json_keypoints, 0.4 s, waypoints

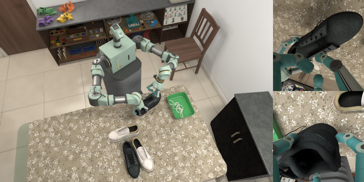R 511 -158 246, -1 21 -98, -85 -52 -10, 91, tips 0 -57 146, 46 22 146, -47 22 147. L 513 -18 334, 0 -38 -93, -3 93 -38, 9, tips 0 0 147, 16 -9 109, -16 -10 109. Base. Camera 994 -568 1564, -41 32 -85, 64 77 -1
{"right": {"points": [512.3, -182.9, 363.8, 558.3, -129.7, 251.9, 464.1, -186.9, 240.8], "thumb": [0.0, -57.4, 146.3], "index": [45.6, 21.8, 146.2], "middle": [-47.3, 21.7, 146.7]}, "left": {"points": [513.3, 26.7, 444.8, 512.7, -5.0, 328.2, 513.7, -31.9, 339.1], "thumb": [0.0, -0.2, 147.0], "index": [16.2, -9.3, 108.7], "middle": [-16.1, -9.6, 108.7]}, "base": [0.0, 0.0, 0.000]}

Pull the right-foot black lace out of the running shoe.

{"right": {"points": [512.3, -183.4, 364.6, 551.7, -133.3, 252.3, 470.6, -182.5, 242.3], "thumb": [-1.0, -27.6, 142.3], "index": [27.1, 8.9, 142.4], "middle": [-16.1, -3.7, 135.7]}, "left": {"points": [508.7, 14.0, 440.2, 508.4, -10.0, 321.7, 509.4, -37.7, 330.9], "index": [15.7, -9.1, 109.0], "middle": [-16.1, -9.7, 108.7]}, "base": [0.0, -0.1, 0.000]}
